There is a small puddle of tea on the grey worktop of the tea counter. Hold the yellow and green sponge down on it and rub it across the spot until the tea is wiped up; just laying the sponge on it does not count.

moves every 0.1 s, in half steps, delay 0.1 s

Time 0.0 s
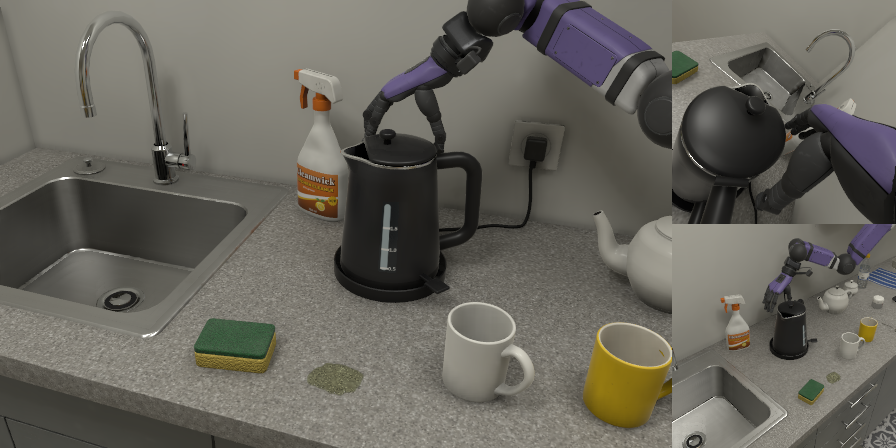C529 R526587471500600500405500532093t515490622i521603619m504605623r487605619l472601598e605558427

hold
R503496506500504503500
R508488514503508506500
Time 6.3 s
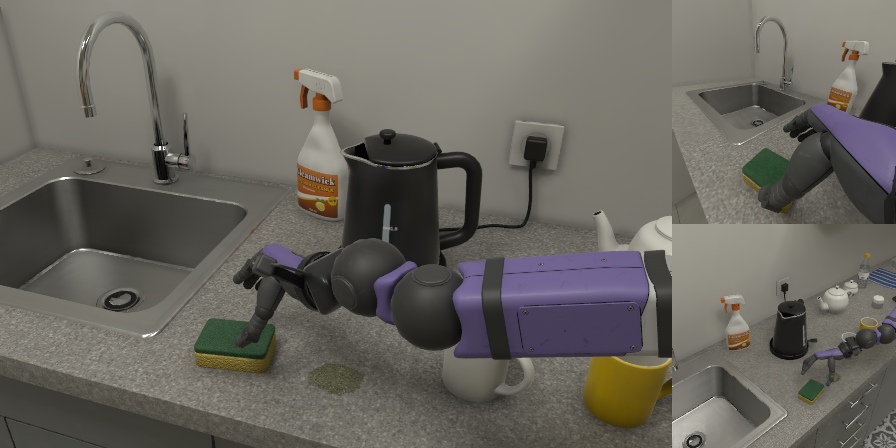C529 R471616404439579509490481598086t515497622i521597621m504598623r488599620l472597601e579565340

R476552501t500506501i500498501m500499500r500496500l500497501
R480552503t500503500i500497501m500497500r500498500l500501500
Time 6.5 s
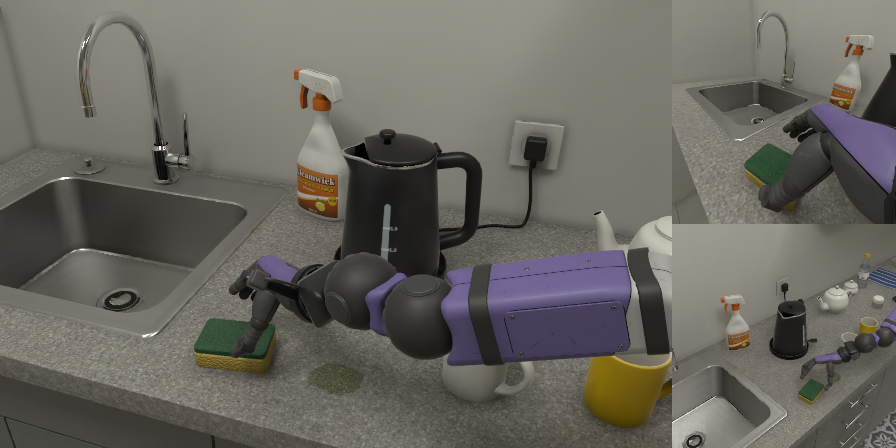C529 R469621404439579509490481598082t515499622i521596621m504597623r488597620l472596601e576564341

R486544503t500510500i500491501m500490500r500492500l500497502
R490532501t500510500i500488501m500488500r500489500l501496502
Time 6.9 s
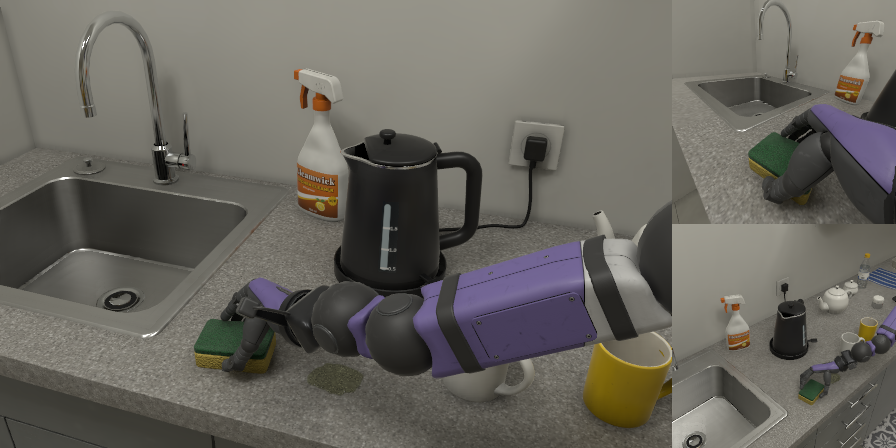C529 R466629405439578509490481598062t515509622i521585623m504587623r488587620l472593603e568559343

R501504499t500506500i500493500m500495500r500496500l500491503
Rt500506500m500495500r500495500l500494502
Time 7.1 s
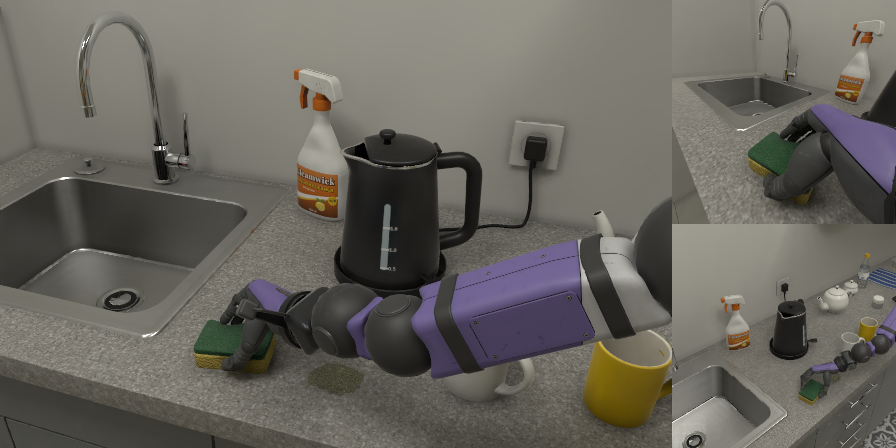C529 R466629405439578509490481598056t515511622i521582623m504582623r488581620l473586605e567559344

Rt499502500i500498500m500499500r500494500l500493502
Rt500502499i500495500m500496499r500493500l500493501
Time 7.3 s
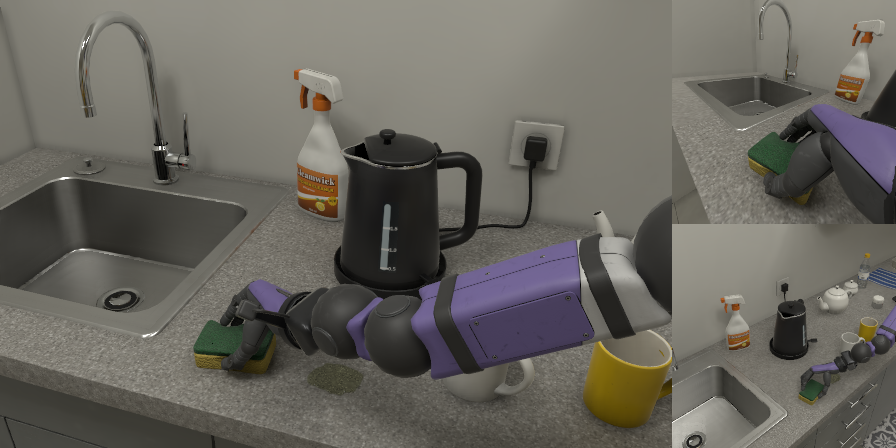C529 R466630405439579509490481598054t516513622i521581623m504582623r488580620l472582606e567559344

Rt500508499i500491500m500494499r500494499l500493501
Rt500512499i500490500m500493499r500495499
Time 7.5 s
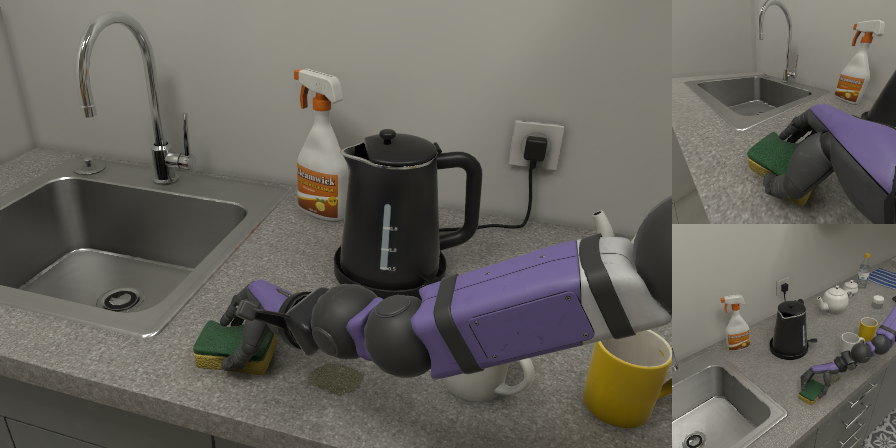C529 R466630405439579509490481598053t516512622i521580623m504581623r488577620l472577607e567559344

Ri499491499m500493499r500495500l500497500
Rt500511498i499492499m500493499r500495500l500497500
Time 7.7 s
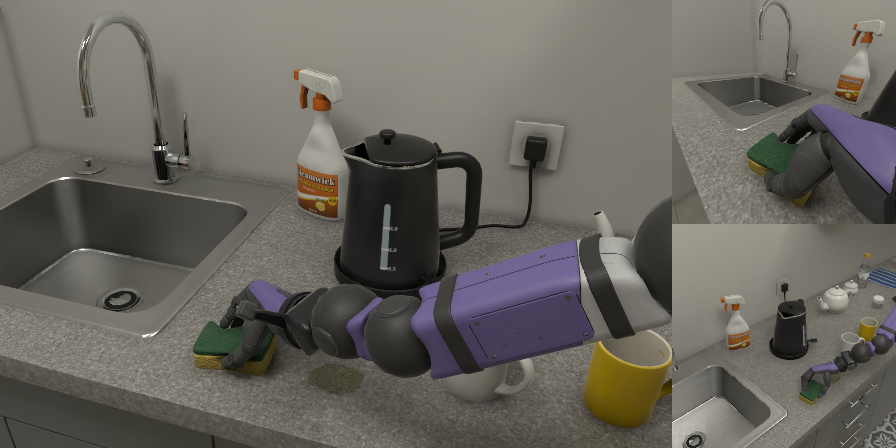C529 R466630405439579509490481598047t516515622i521576623m504578623r488575619l472574607e567559344

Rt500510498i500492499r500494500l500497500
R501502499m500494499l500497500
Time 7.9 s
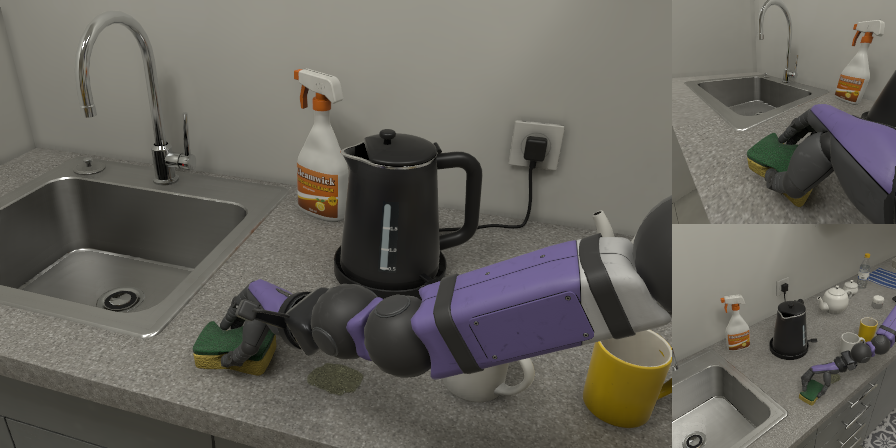C529 R466630405439579509490481598042t516518622i521574623m504576623r487573620l472573607e567559344

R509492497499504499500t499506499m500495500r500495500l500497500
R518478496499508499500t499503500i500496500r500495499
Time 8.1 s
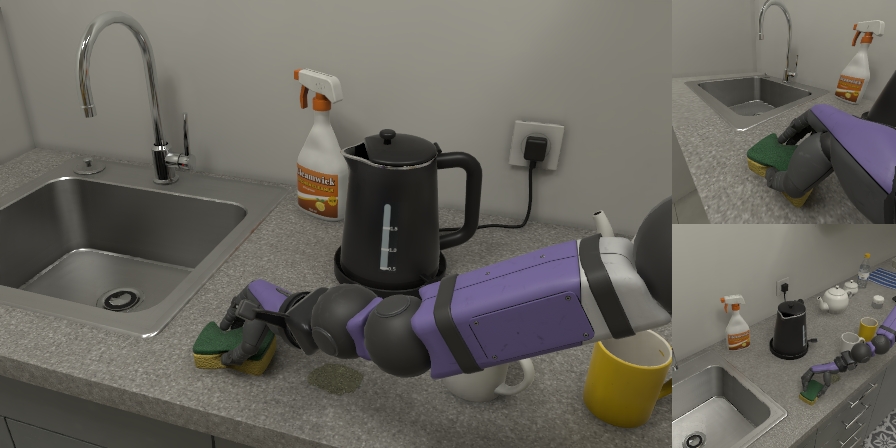C529 R466629405439579509490481598040t517519622i521572623m504575623r487572620l472571607e567559344

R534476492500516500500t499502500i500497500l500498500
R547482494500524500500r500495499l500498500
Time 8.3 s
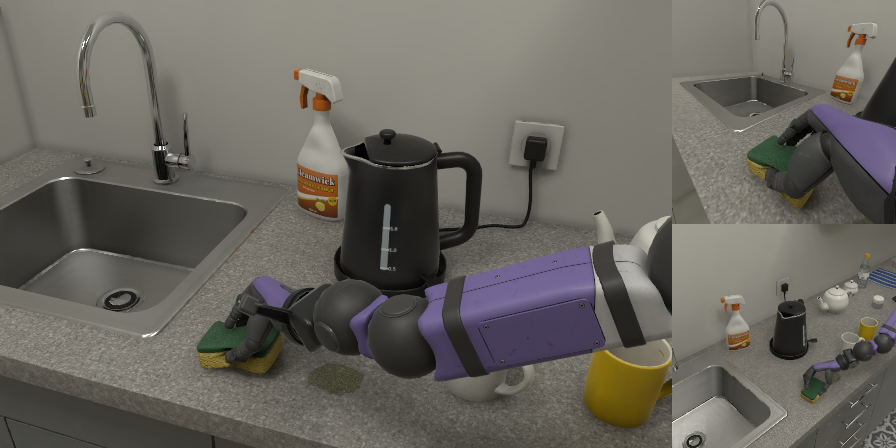C529 R468627404440579511493481598040t516517622i521570623m504574623r487570620l472570607e570560342

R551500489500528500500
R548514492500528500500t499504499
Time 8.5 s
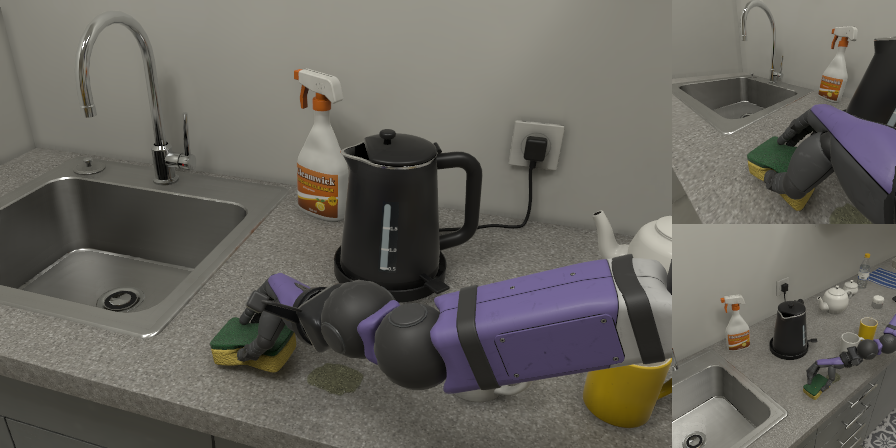C529 R474626404441579516502481598042t516515622i521570623m504573623r487569620l472568607e573562340

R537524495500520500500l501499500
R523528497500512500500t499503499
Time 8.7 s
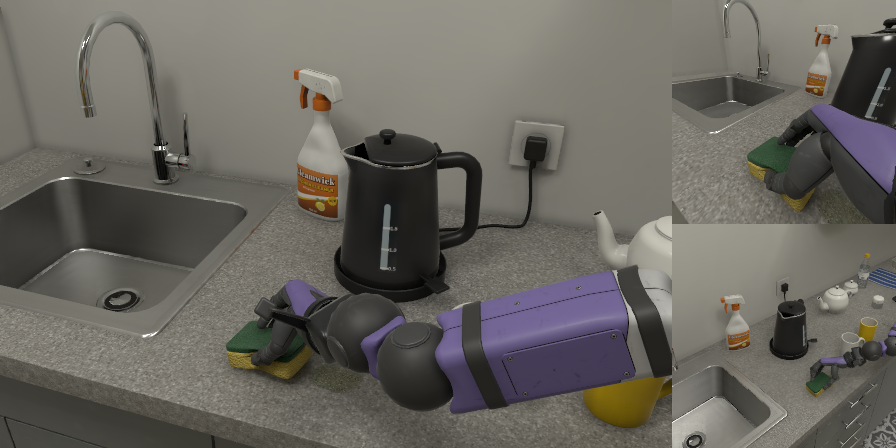C529 R478628403443579522512481598042t516515622i521570623m504573623r487569620l472568607e573563337

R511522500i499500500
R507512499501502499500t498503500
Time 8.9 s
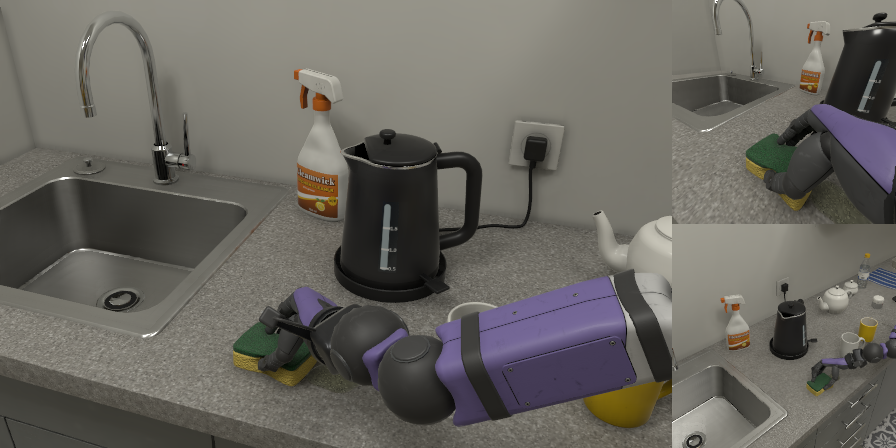C529 R480630403443579524515481597042t517515622i521570623m504574623r487569620l473568607e572562337

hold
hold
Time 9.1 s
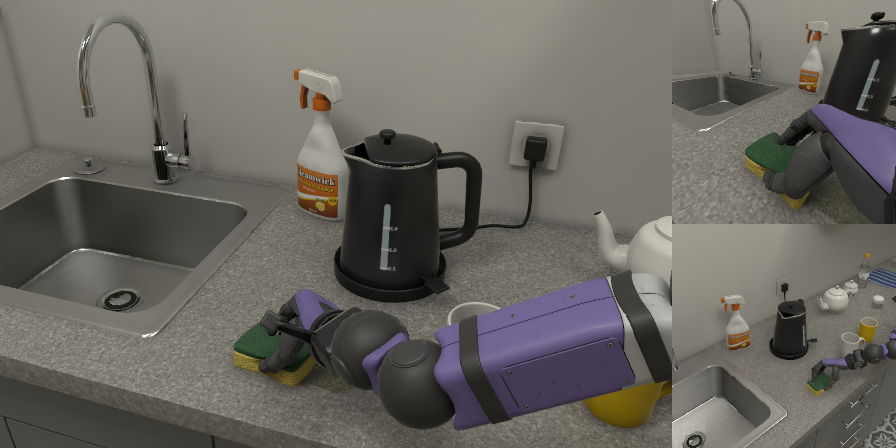C529 R480630403443578525515480597043t518514622i521570623m504574623r487569620l473567607e572562337

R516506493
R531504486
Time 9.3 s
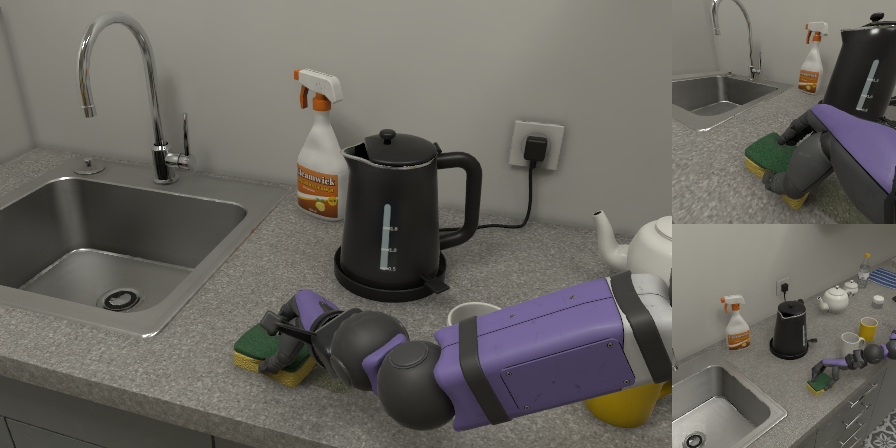C529 R480630403443578525515480597044t518513623i521570623m504574623r487568620l473567607e572562337

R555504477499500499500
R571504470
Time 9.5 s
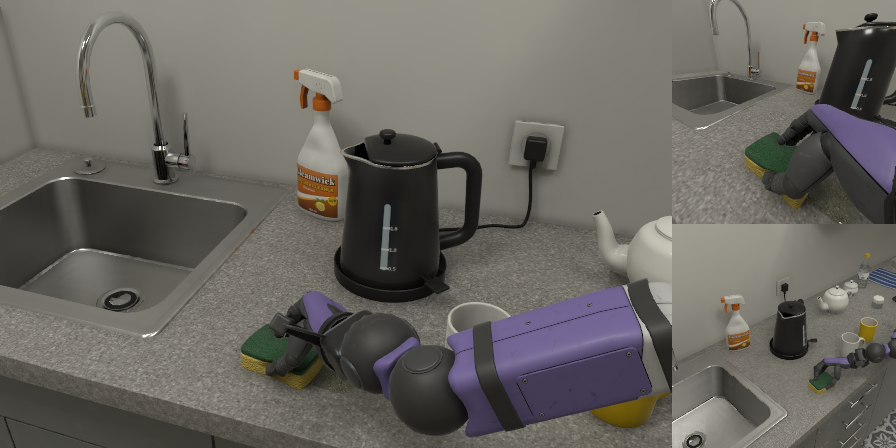C529 R484630401443578525515480597044t517513623i521570623m504574623r487569620l473567607e575564336

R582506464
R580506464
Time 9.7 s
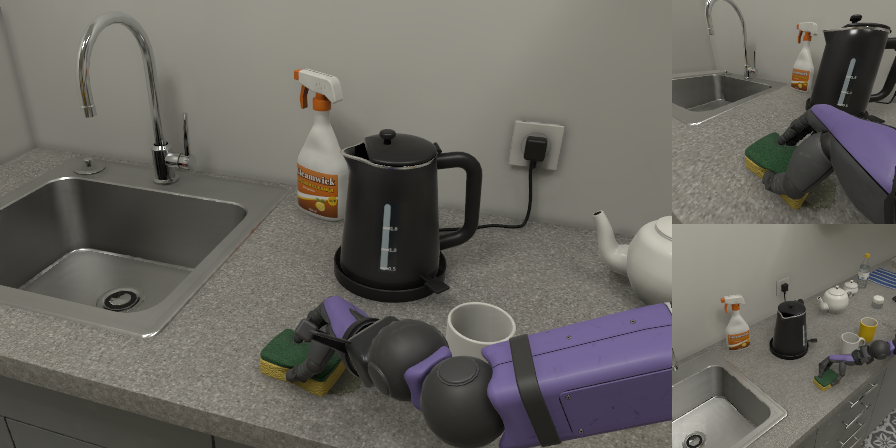C529 R491630398443579525515481597044t517513623i521570623m504574623r487569620l473567607e583567334

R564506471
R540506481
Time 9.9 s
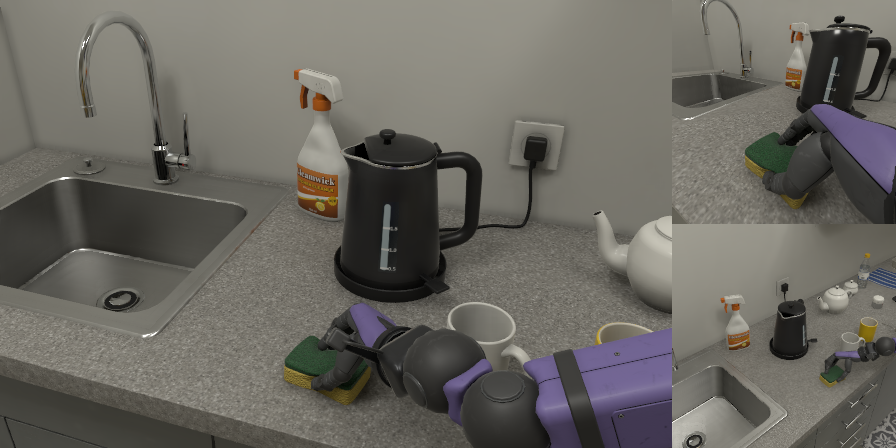C529 R499630395443579525515481597044t518513623i521570623m504574623r487569620l473567607e592570332

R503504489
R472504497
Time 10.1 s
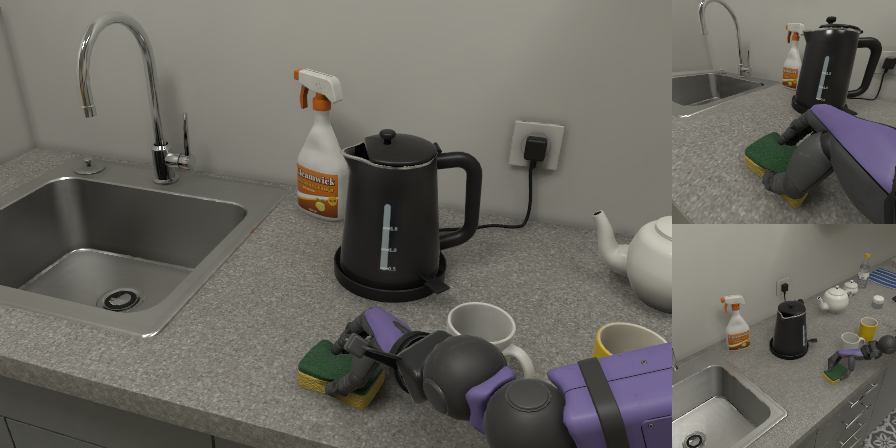C529 R502630393443578525515481597044t518513623i521571623m504574623r487569620l473567607e597571331

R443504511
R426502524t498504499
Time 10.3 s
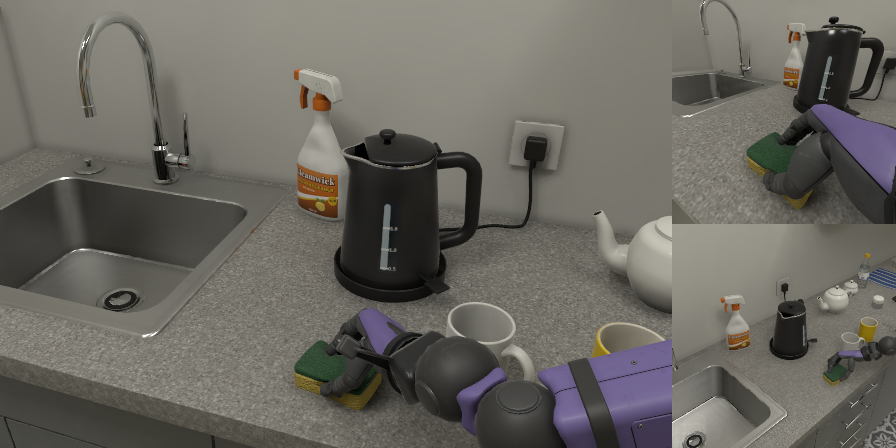C529 R498630394443579525516480597044t517513623i521571623m504574623r487568620l473568607e595571331

R434502536
R457504536
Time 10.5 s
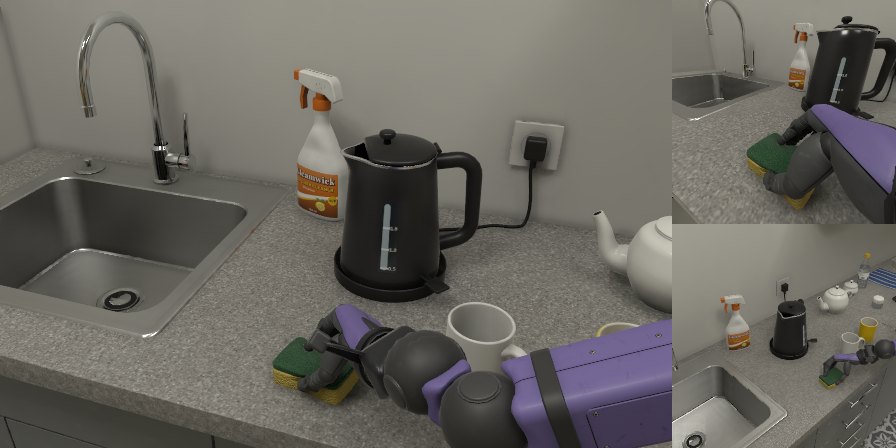C529 R491630396443579525515481597044t517514622i521570623m504574623r487568620l473568607e587569332

R497504525
R528502509
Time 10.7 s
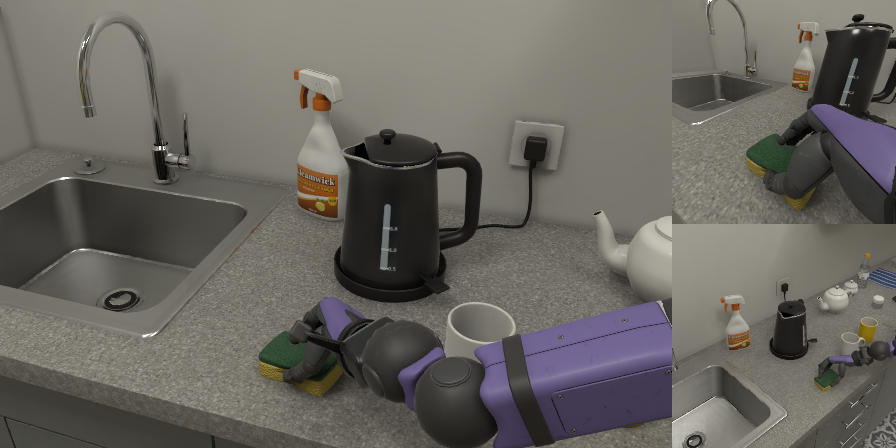C529 R488630400443579525515481597043t517514622i520570623m504574623r487568620l473568607e581567334

R561506488
R574506473
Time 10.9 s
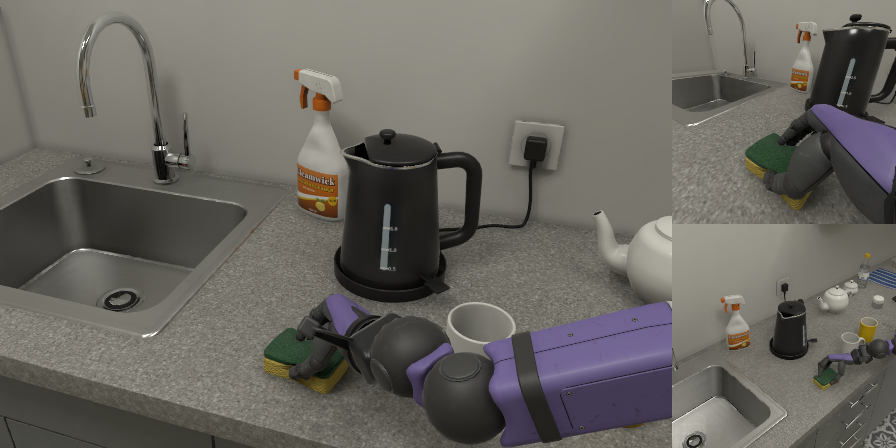C529 R491630400443579525515481597043t517514622i521570623m504574623r487568620l473568607e584568334

R567506463
R543506464
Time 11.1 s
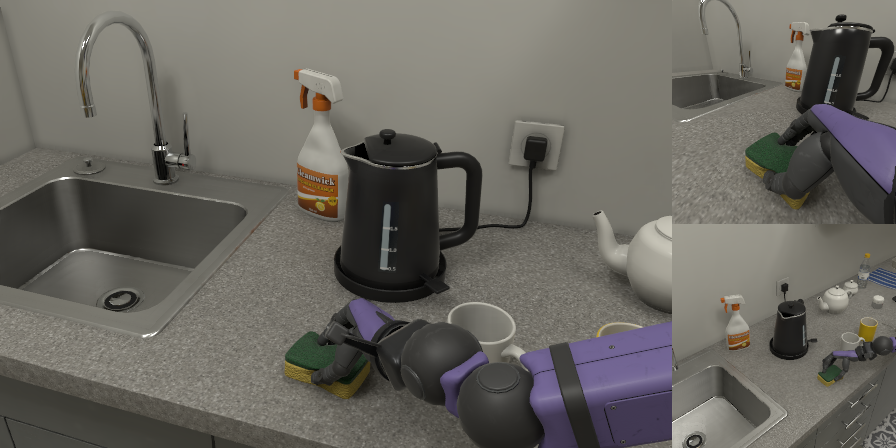C529 R499630397443579525515481597043t517514622i521570623m504574623r487568620l473568607e592570332

R506504480
R473504498
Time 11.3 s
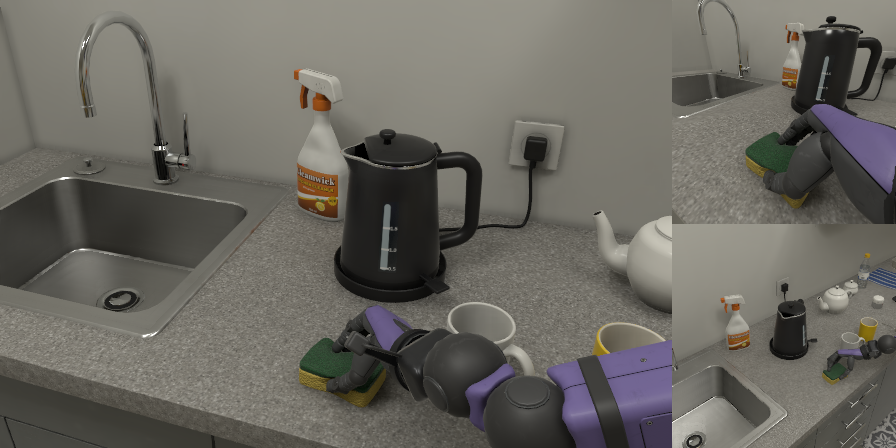C529 R502630394443579525515480597043t517514622i521571623m504574623r487568620l473568607e597571331

R443504516i500499500
R426502527
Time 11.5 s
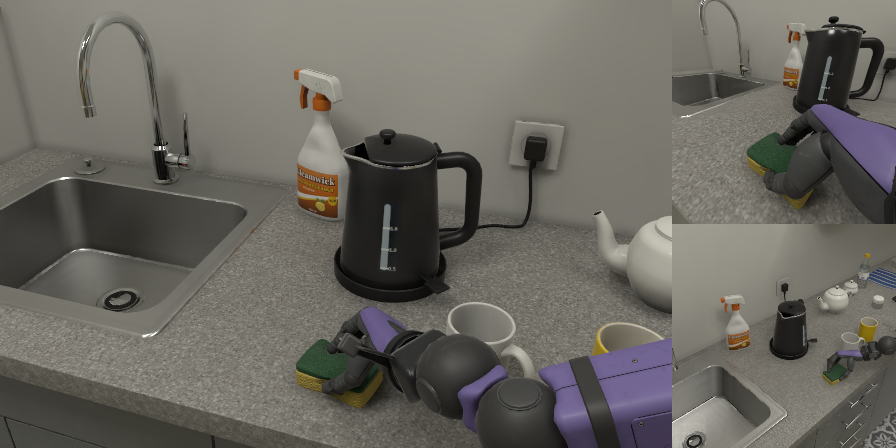C529 R499630394444579525515480597043t517515622i521571623m504574623r487568620l473568607e595571331

R432502530
R452502528
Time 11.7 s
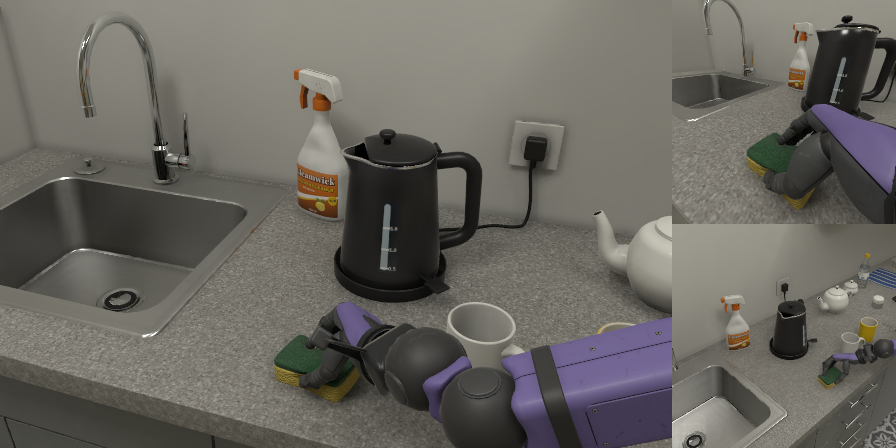C529 R491630397443579525515480597043t517515622i521570623m504574623r487568620l473568607e587569332

R476504518
hold
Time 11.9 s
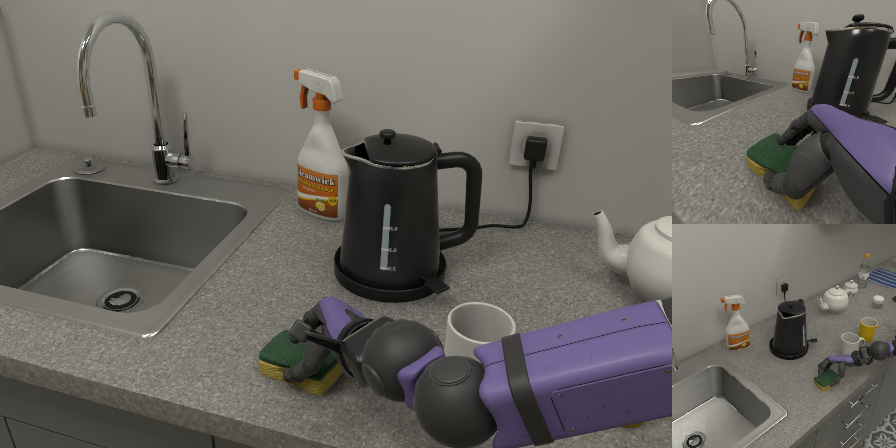C529 R487630400444579525515481597043t517514622i521570623m504574623r487568620l473568607e581567334

hold
hold
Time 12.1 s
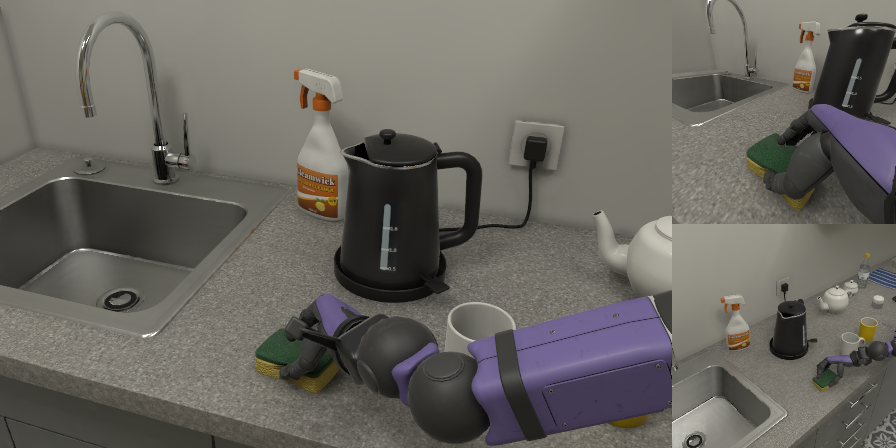C529 R487630400444579525515481597043t517514622i521570623m504574623r487568620l473568607e580566335

R486486503500496500500
R470472507500490500500
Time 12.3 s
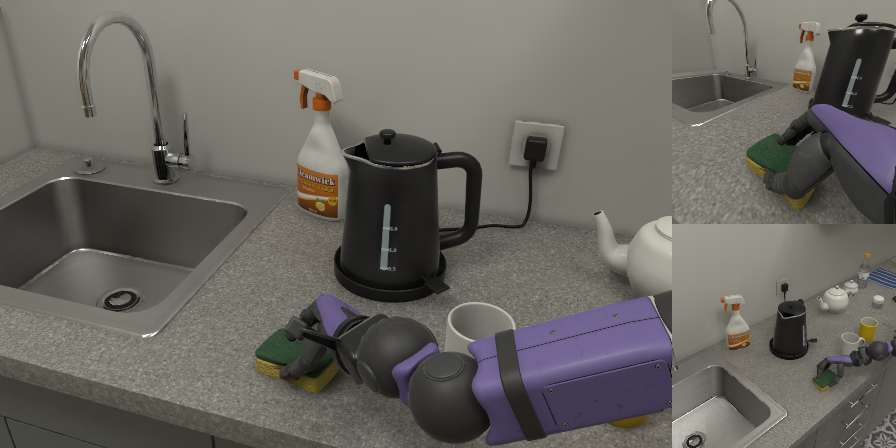C529 R487630400444579525515481597043t517514622i521570623m504574623r487568620l473568607e580566335

R443468513500480500500
R428476520500472500500
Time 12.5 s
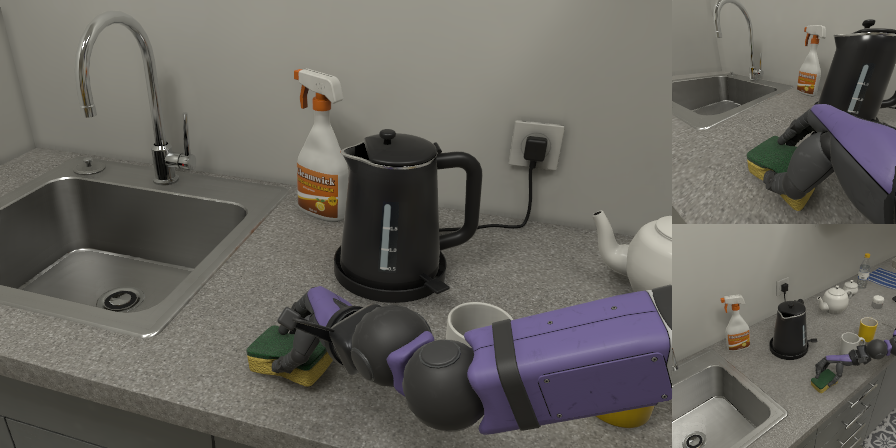C529 R483627401443579522511481597043t517514622i521570623m504574623r487568620l473568607e579566335

R422494520500470500500
R430514517500472500500
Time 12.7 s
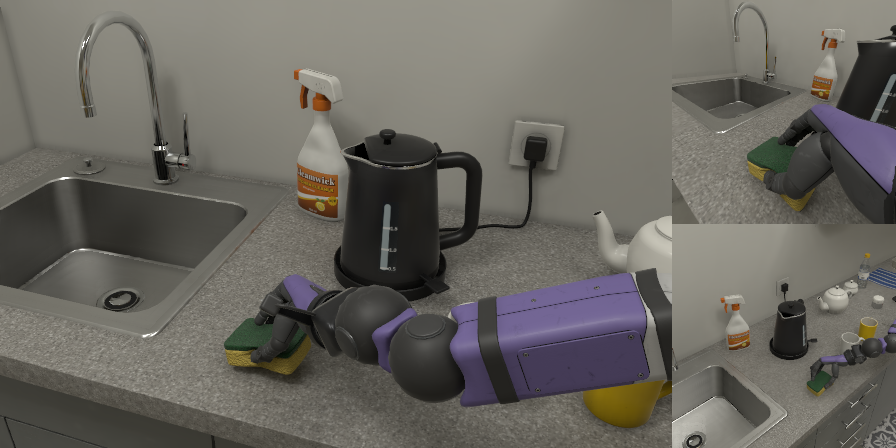C529 R475625403441579516501481598043t517514622i521570623m504574623r487568620l473568607e577565337

R452526511499482501500
R473526507499490501500
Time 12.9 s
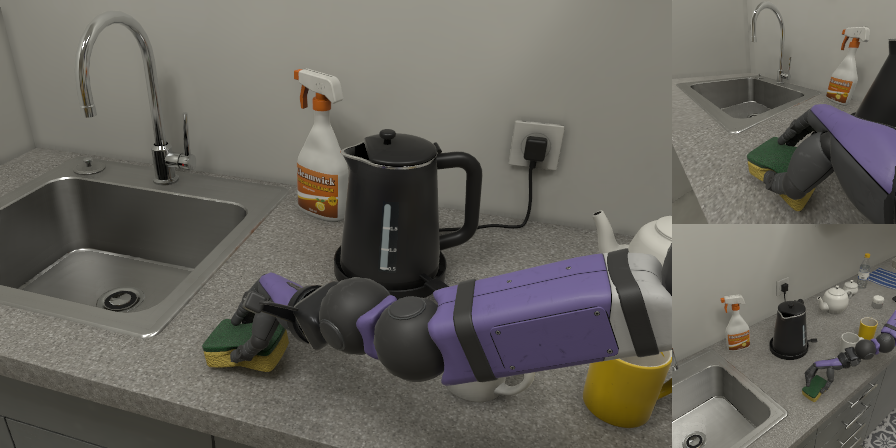C529 R468627404440579511492481598043t517514622i521570623m504574623r487568620l473568607e572562341

R490520501
hold
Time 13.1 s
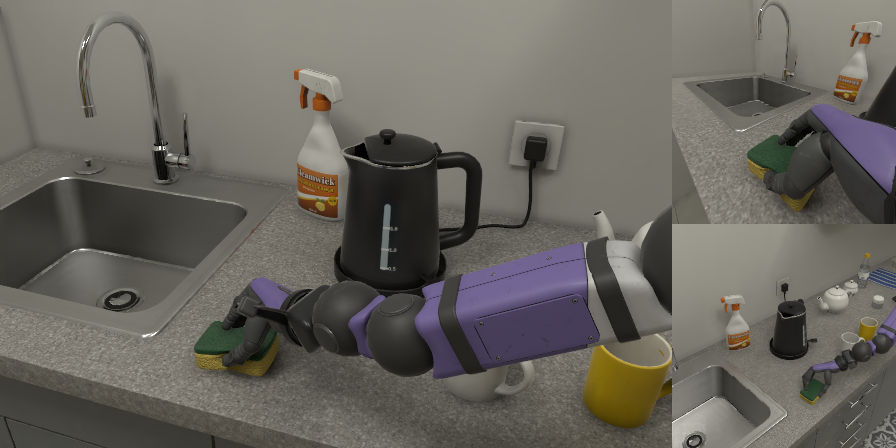C529 R466629405439579509490481598043t517514622i521570623m504574623r487568620l473568607e568560343

hold
hold
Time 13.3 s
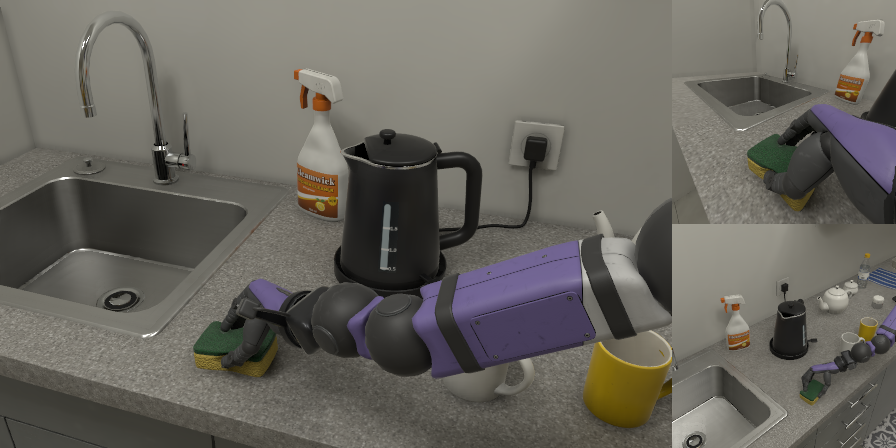C529 R466629405439579509490481598043t517514622i521570623m504574623r487568620l473568607e568559344

Rt498502500i500501501m500499500r501499500l500502500
Rt498498500i500508501m500505500r500508501l500508500
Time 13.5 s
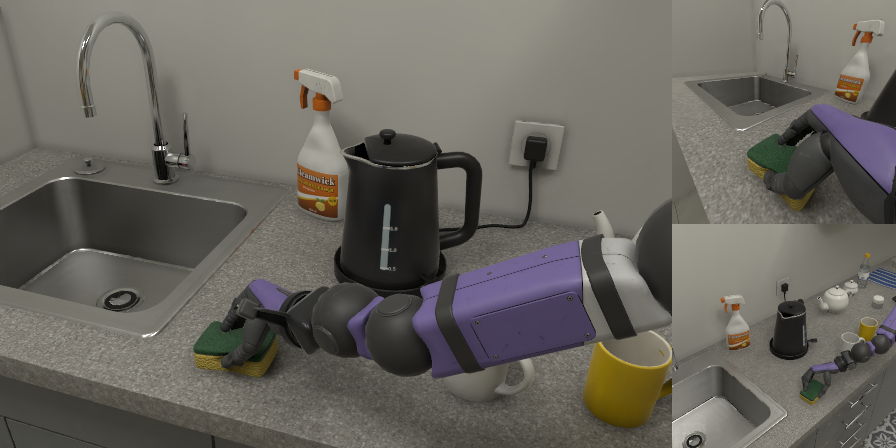C529 R466629405439579509490481598043t517514622i521570623m504574623r487568620l473568607e568559344

Rt498495500i500515500m500512500r501514500l500516498
Rt499494499i500515499m500512499r500517499l500516497
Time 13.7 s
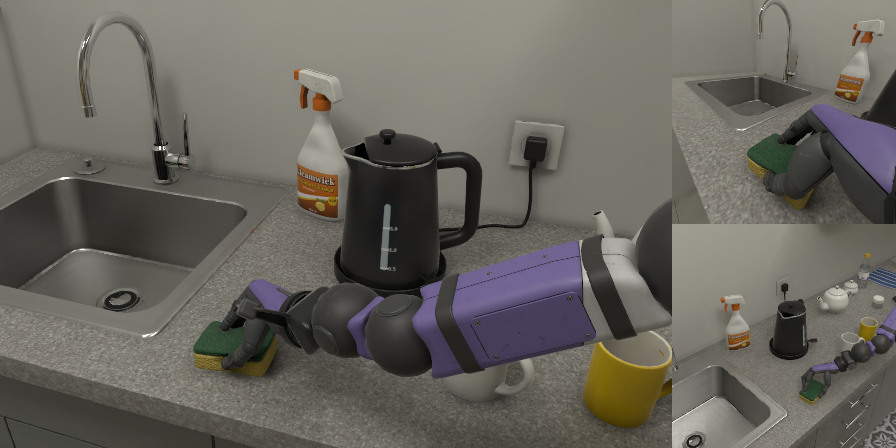C529 R466629405439579509490481598050t516512623i521575624m504579624r487574620l473573608e568559344

Rt499495499i500513499m500509499r501515499l500512497
Rt499497499i500509498r500508499l500507498
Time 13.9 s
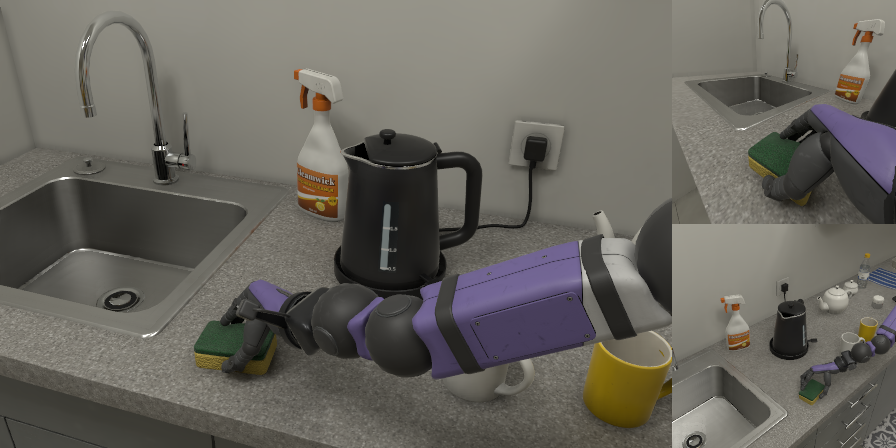C529 R466630405439579509490481598063t516508622i521585623m504587623r487585620l473584605e567559344

R500492500t499493500i500513497m500509499r500508500l499509497
R500478500t500486500i500519494m500515499r500514500l499513495
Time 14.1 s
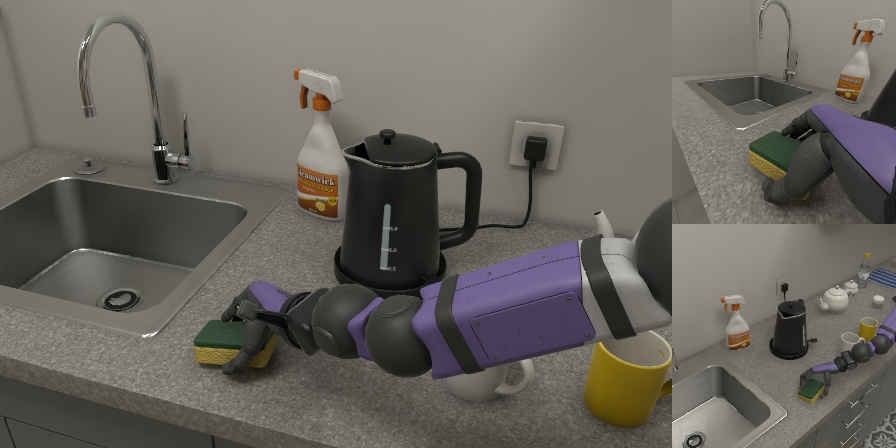C529 R466630405439579509490481598070t515506622i521590623m504590623r488590619l473589604e567559344

R503458497t500485500m500514500r500512501
R506436494i500505498l500507496
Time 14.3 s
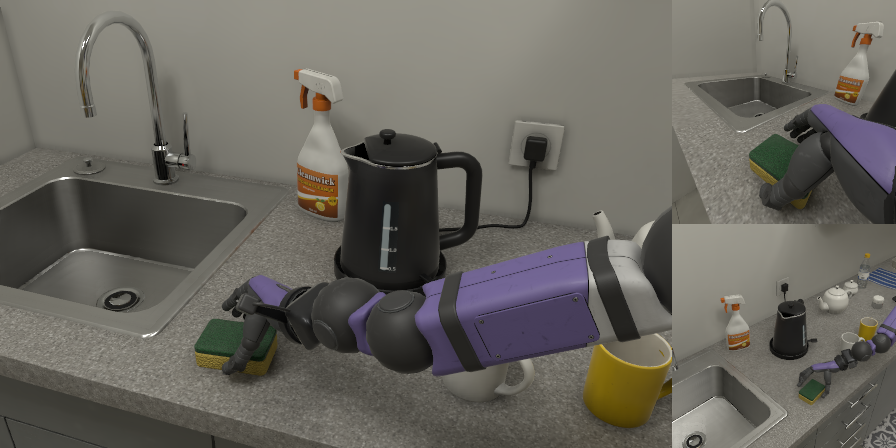C529 R466627405439579509490481598090t515497622i521603619m504601622r488600620l472597601e569560343

R513420487t500496500i500498501m500502501r500503500
R521410482r500502499
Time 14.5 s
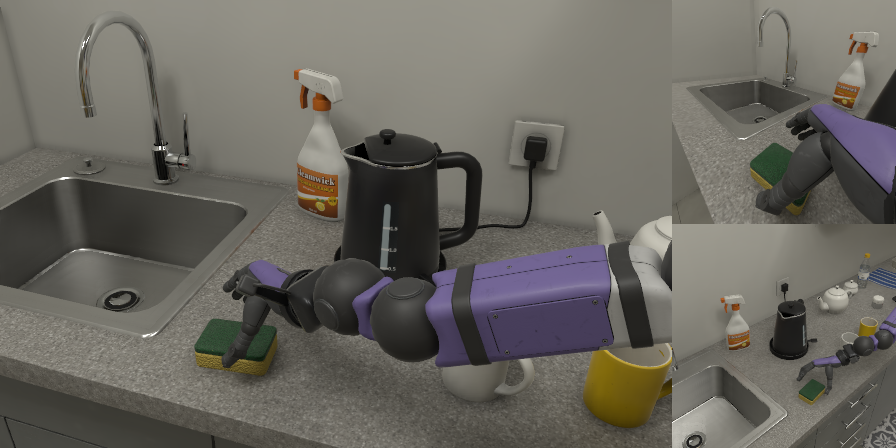C529 R467620404439579509490481598093t515491622i521606618m504605622r488603620l472601599e572562342

R531414475r500502499
R537424469
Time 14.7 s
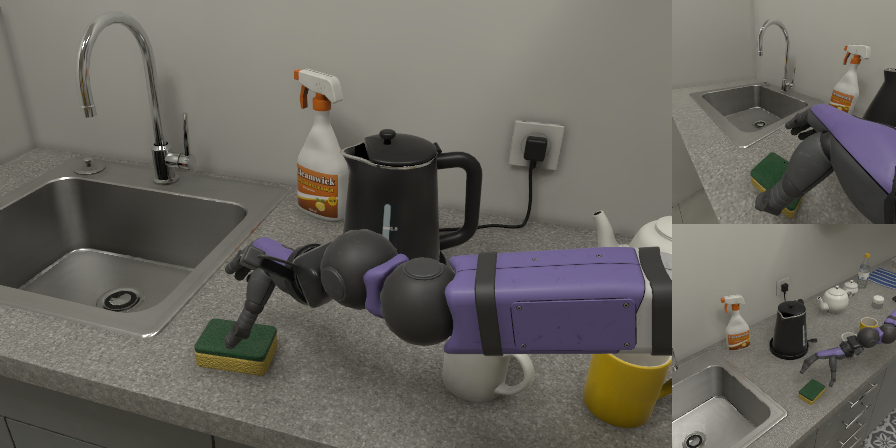C529 R469610402439579509490481598093t515490622i521604619m504605623r488605620l472602598e577565340

R534440469
R529460475
